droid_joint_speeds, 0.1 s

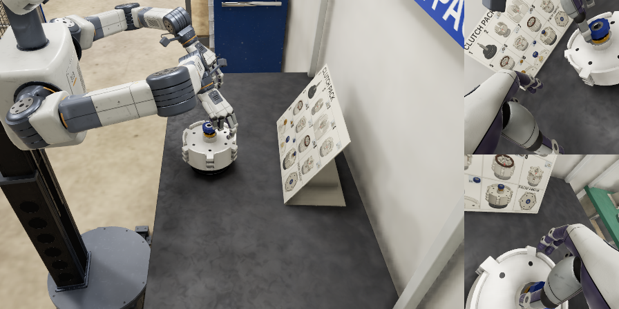R joints 106 12 -112 97 -101 97 -42, 539 -54 159, 0 1 -100, 58 -82 0, 73, tips 18 -2 124, 24 85 125, 6 85 125, -10 40 66, -22 39 59. L joints 71 57 -62 120 72 -71 22, 508 169 199, 0 0 -100, -79 61 0, 96, tips 15 9 124, 24 -102 125, 6 -102 125, -10 -40 66, -21 -39 60. Torso joints 730. Base. Camera 397 -1023 939, 13 73 -67, 99 -17 1

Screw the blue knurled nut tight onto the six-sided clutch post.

[0.08, 0.30, -0.04, 0.39, -0.05, 0.01, 0.09, 0.34, -0.004, 0.013, -0.008, 0.000, 0.000, 0.000, 0.000, 0.000, 0.000, 0.000, 0.000, 0.000, 0.000, 0.000, 0.000, 0.00, 0.03, 0.01, 0.05, 0.00, -0.01, 0.03, 0.00, 0.000, 0.000, 0.000, 0.000, 0.000, 0.000, 0.000, 0.000, 0.000, 0.000, 0.000, 0.000, 0.000, 0.000, 0.000, 0.000, 0.000, 0.000, 0.00]
